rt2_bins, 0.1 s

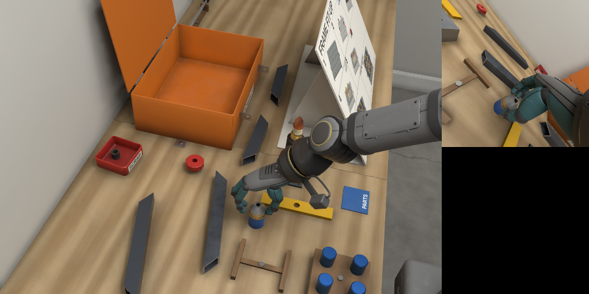R 451 -101 904, 0 0 -100, 100 8 0, 35, tips 13 18 104, 20 65 105, 5 65 105. Base. Camera 388 436 1608, 17 -68 -71, -96 -27 3

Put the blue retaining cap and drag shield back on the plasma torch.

0 128 128 125 128 128 128 128 128 128 128 128 128 128 128 128 128 128 128 128
